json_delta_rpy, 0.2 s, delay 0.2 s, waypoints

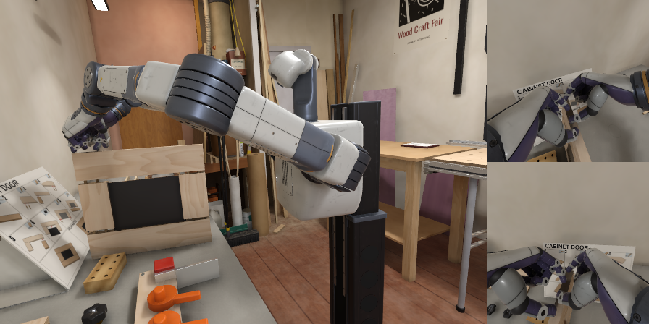R 691 -37 336, 1 62 -79, 100 -1 1, 26, tips 15 18 124, 15 76 125, 6 44 75, -10 40 66, -21 39 60. L 662 -26 342, -1 -61 -79, -100 1 1, 24, tips 15 -20 124, 16 -75 125, 7 -43 74, -10 -40 65, -21 -40 59. Base. Camera 359 720 386, -15 -97 -18, -98 16 -8

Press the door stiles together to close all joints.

{"right": {"position": {"x": 3.7, "y": 0.7, "z": -19.0}, "rotation": {"roll": -0.1, "pitch": 0.6, "yaw": -0.3}, "grip": 0.31, "thumb": {"thumb_x": -0.2, "thumb_y": -0.8, "thumb_z": 0.0}, "index": {"index_x": -1.5, "index_y": 5.2, "index_z": 0.3}, "middle": {"middle_x": 0.0, "middle_y": -0.2, "middle_z": -0.7}, "ring": {"ring_x": 0.0, "ring_y": 0.1, "ring_z": 0.3}, "little": {"little_x": 0.3, "little_y": 0.2, "little_z": -1.4}}, "left": {"position": {"x": 5.7, "y": -3.1, "z": -22.8}, "rotation": {"roll": -0.2, "pitch": -0.7, "yaw": 0.2}, "grip": 0.27, "thumb": {"thumb_x": -0.5, "thumb_y": 1.8, "thumb_z": 0.3}, "index": {"index_x": -0.3, "index_y": -1.2, "index_z": 0.2}, "middle": {"middle_x": 0.0, "middle_y": 0.0, "middle_z": 0.8}, "ring": {"ring_x": 0.0, "ring_y": 0.5, "ring_z": 0.2}, "little": {"little_x": 0.3, "little_y": 0.0, "little_z": 0.0}}}
